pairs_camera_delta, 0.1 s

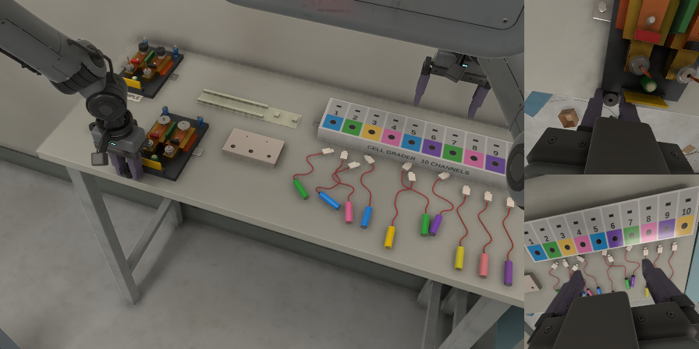R 359 -142 953, -2 64 77, 94 27 -20, 94. L -286 -10 1044, -2 64 77, 94 27 -20, 28. Base. Camera 819, 2 -64 -77

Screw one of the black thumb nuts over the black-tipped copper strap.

R: position x=+0 y=+0 z=+0 | L: position x=-1 y=+2 z=+1 rotation rx=-0.5 ry=-0.8 rz=+0.0 | base forward=+0 left=+0 turn_left=+0.0
